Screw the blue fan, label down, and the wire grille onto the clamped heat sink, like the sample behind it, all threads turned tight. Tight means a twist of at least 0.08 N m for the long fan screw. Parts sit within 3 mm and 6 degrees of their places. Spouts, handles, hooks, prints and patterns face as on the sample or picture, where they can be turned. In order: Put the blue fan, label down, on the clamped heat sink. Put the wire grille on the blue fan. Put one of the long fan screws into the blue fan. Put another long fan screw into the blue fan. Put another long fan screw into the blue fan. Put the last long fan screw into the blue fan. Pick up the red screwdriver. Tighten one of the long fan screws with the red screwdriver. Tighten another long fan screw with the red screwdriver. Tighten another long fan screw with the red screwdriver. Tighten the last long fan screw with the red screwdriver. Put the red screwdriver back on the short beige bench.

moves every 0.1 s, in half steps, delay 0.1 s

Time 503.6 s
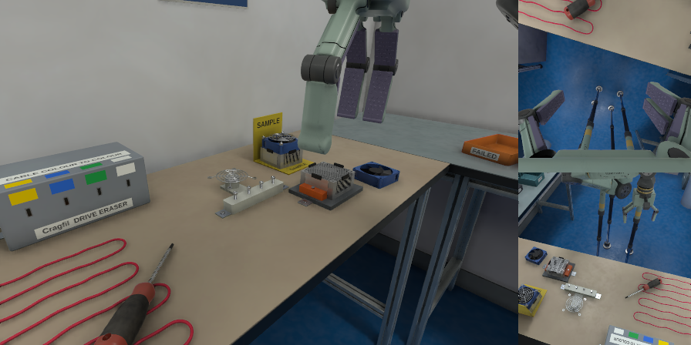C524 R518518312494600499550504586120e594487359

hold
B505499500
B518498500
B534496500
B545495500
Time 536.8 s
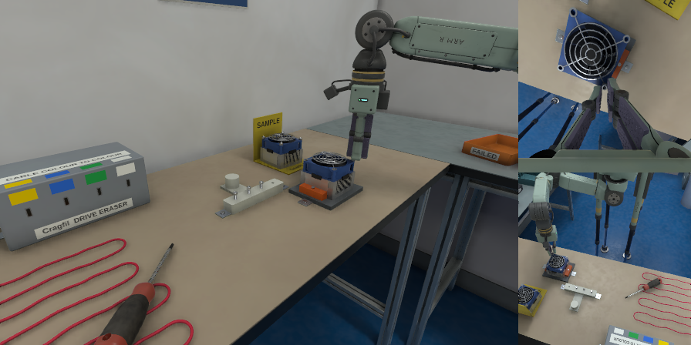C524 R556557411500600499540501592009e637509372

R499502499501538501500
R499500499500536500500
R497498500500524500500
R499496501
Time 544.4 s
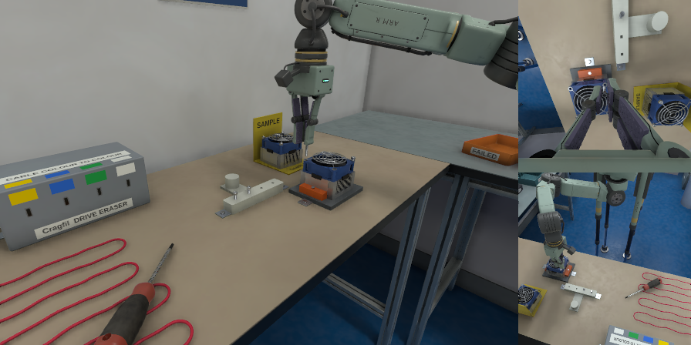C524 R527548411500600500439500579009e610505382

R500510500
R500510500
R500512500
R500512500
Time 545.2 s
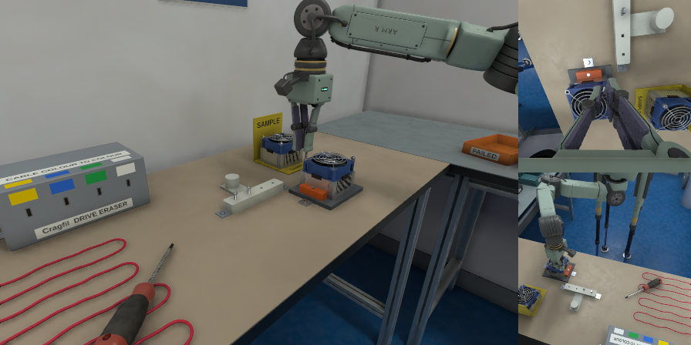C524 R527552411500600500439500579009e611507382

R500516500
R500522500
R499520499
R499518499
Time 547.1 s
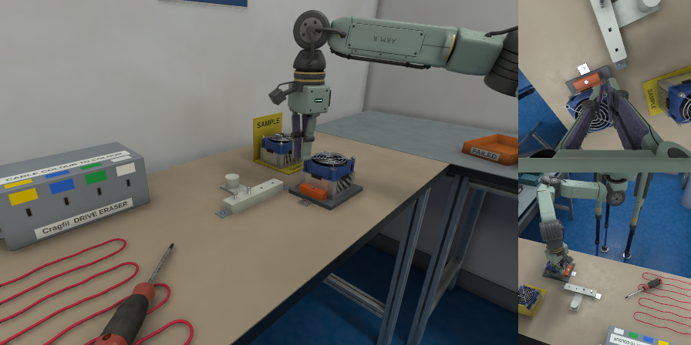C524 R527557411500600500463500593009e611508382

hold
hold
hold
hold
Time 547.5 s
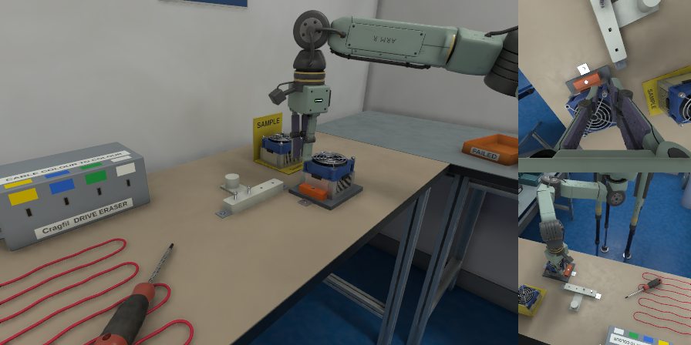C524 R527557411500600500463500593018e611508382

hold
R499488499500502500500
R496476496500506500500
R483472489500520500500
R468480484500538500500
R448490476500562500500
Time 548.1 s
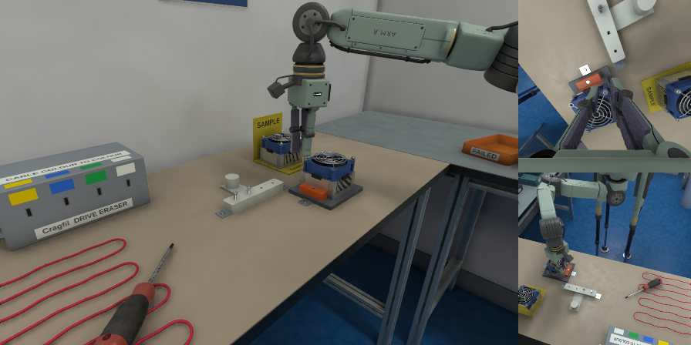C524 R524553410500600500472500596018e608505382

R435500470500580500500
R429506464500590500500
R427510464500594500500
R431516466499588501500
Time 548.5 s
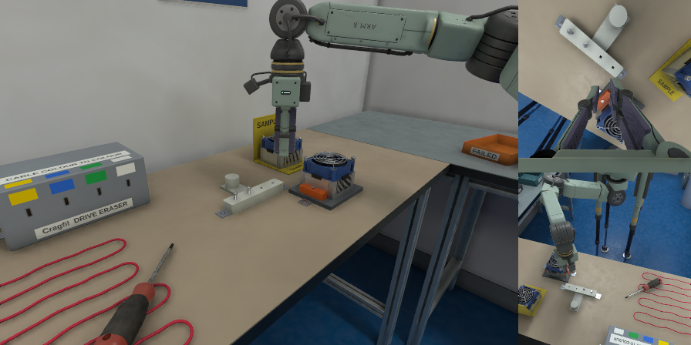C524 R511553404500600500529500596018e597501382

R435524470501576501500
R450542475500554500500
R463556482500532500500
R480560489
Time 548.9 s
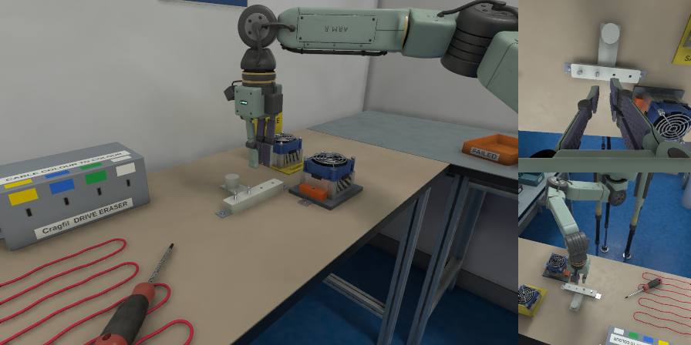C524 R499559398501600500569500572018e587501382

R490552496
R496536499500500503500
R499522499
hold
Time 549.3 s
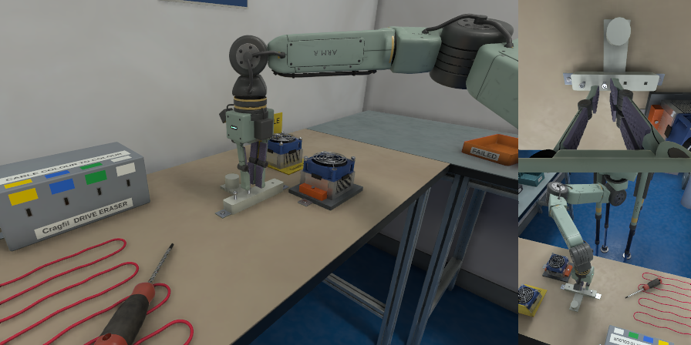C524 R497569397500600500571500570018e586505383

hold
hold
R500500500500500500489
hold
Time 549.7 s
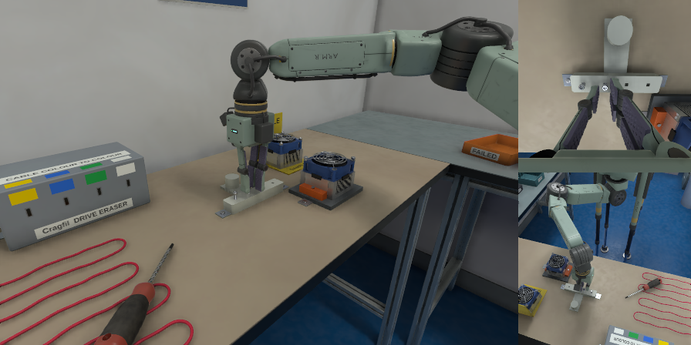C524 R497570397499600500571501570018e587505384

hold
hold
hold
hold
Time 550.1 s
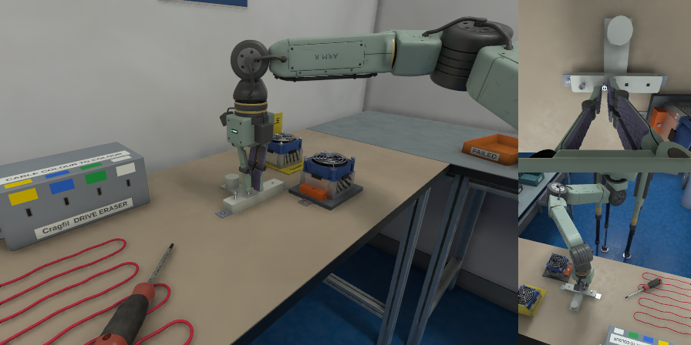C524 R497570397499600500571501570009e587505384

R500500500500500500497
hold
hold
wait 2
R500486500
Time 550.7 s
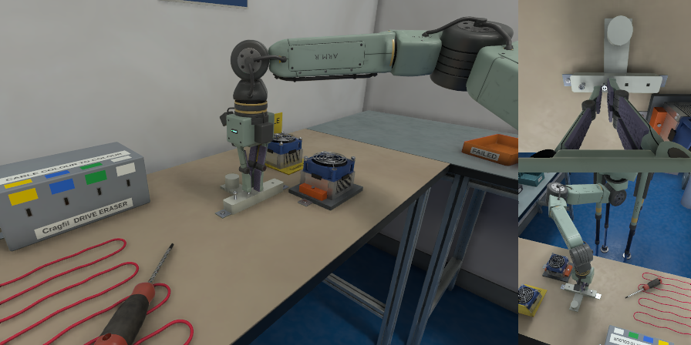C524 R497570397499600500571501570009e587505384

R501470501500502500500
R504448501500508500500
R508432500500518500500
R520420499501534499500e514472491
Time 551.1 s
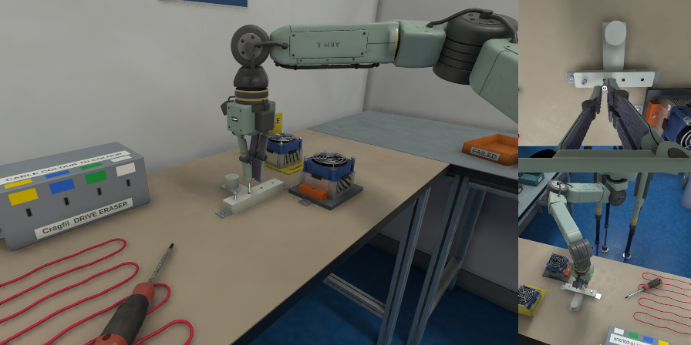C524 R498560397499600500575501566009e587500382

R530414500501548499500e524478492
R551428501499558499500e542474490
R568448500499562499500e563470485
R588472500500566500500e582494491
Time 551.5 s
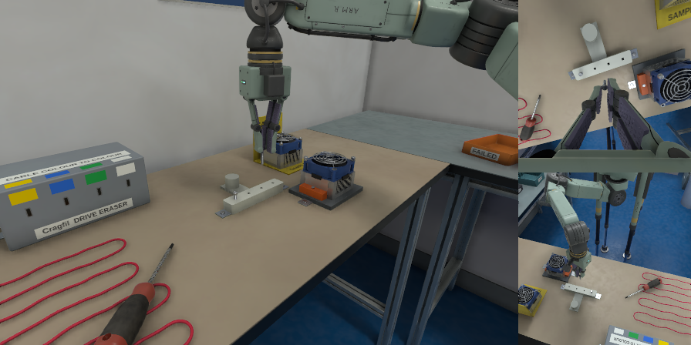C524 R507545397500600500595500533009e596495380

R602488502500570500500e597504489
R610498502499570499500
R609500500499568499500
R595504498499558499500e586512478
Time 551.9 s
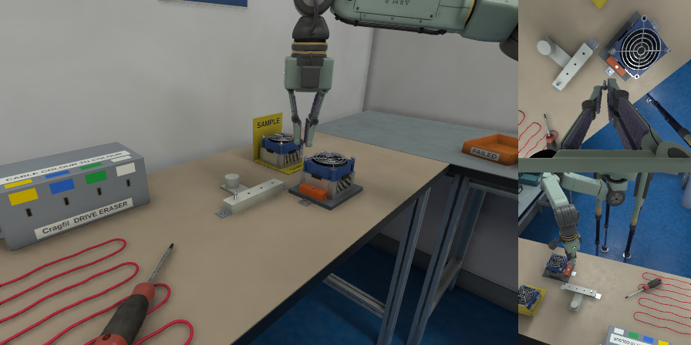C524 R529544397500600501599500484009e616494376

R576510500499546499500e569530488
R550516502499528499500e542524493
R527516500499512499500
R510510498499504499500
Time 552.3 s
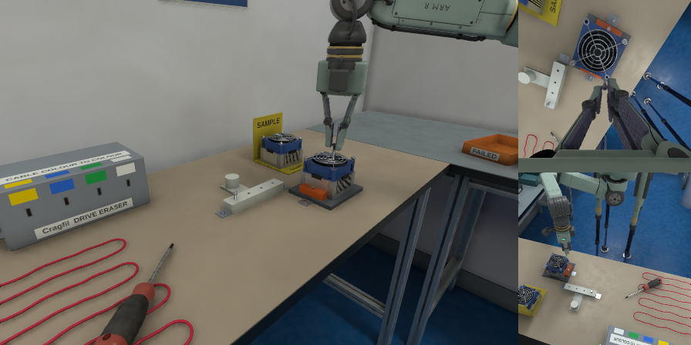C524 R540546397500600500593500463009e626497374

hold
hold
hold
hold
R500506503
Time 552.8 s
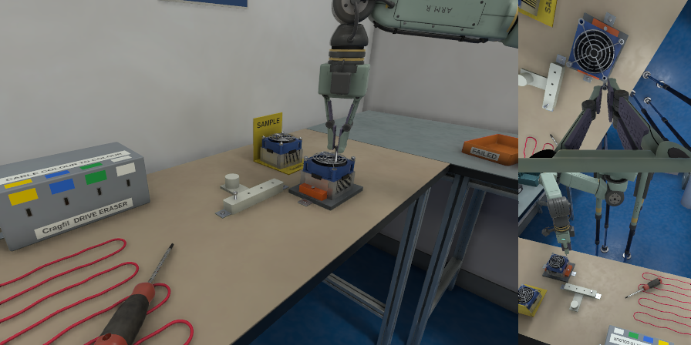C524 R541546397500600500592500462009e627498374

R500510503
R499512501
R500512500
R500512500
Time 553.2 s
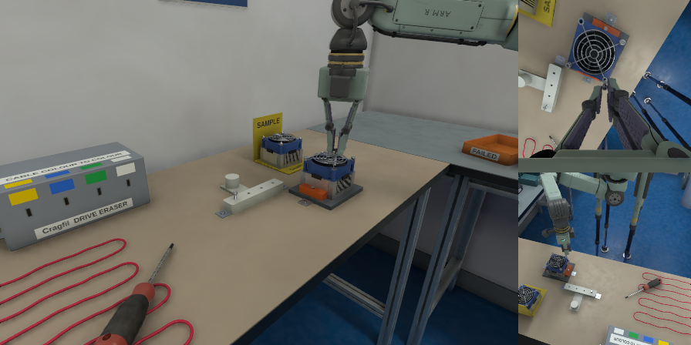C524 R540548397500600500592500462009e627499374

R500512500
R500512500
R500510500
R500508500
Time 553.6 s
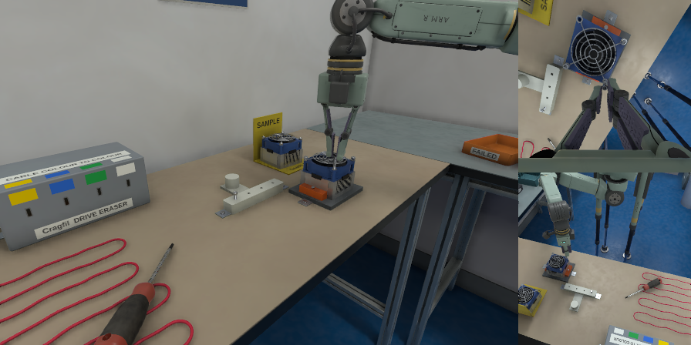C524 R541551397500600500592500462009e627500374

R500506500
hold
hold
hold
R500508500
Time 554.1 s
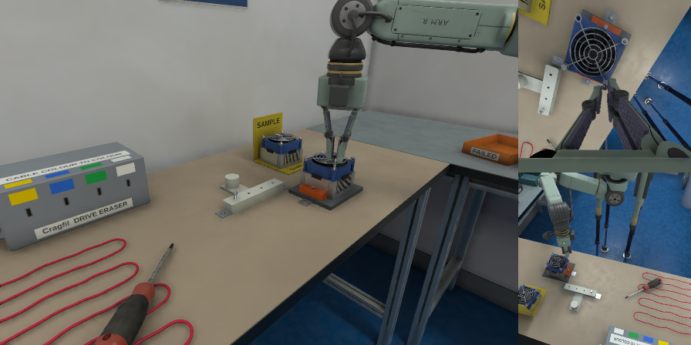C524 R541552397500600500592500462009e627500374

R500516500
R501520499
R501520499
R500518500
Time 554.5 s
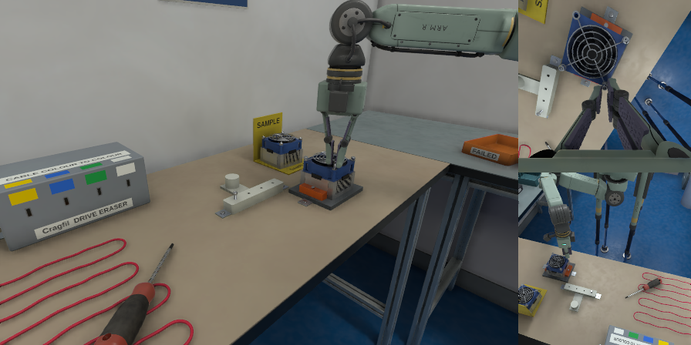C524 R541555397500600500592500462009e628501375

R500514500501502501500
R499506501501516501500
R499502501501530501504
R497502503500538500500
